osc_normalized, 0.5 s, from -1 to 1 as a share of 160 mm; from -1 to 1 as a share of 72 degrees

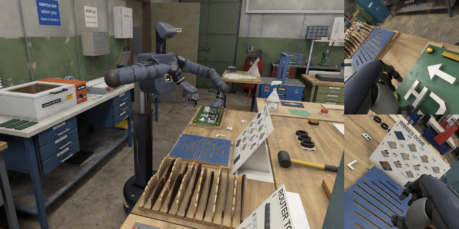R 426 -291 271, 0 0 -100, 96 29 0, 19, tips 15 23 125, 15 71 125, 6 44 74, -10 40 66, -21 39 59. L 417 142 71, 2 -2 -100, 17 99 -2, 33, tips 15 -14 125, 15 -80 125, 6 -44 75, -10 -40 66, -21 -39 60. Base. Camera 961 -1477 653, -46 83 -32, 87 49 2

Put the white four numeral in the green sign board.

[0.000, 0.000, 0.000, 0.000, 0.000, 0.000, 0.59, 0.000, 0.000, 0.000, 0.000, 0.000, 0.000, 0.000, 0.000, 0.000, 0.000, 0.000, 0.000, 0.000, 0.000, 0.000, 0.377, -0.032, 0.008, 0.002, 0.011, 0.629, 0.31, 0.000, 0.000, 0.000, 0.000, 0.000, 0.000, 0.000, 0.000, 0.000, 0.000, 0.000, 0.000, 0.000, 0.000, 0.000, 0.000, 0.000, 0.000]
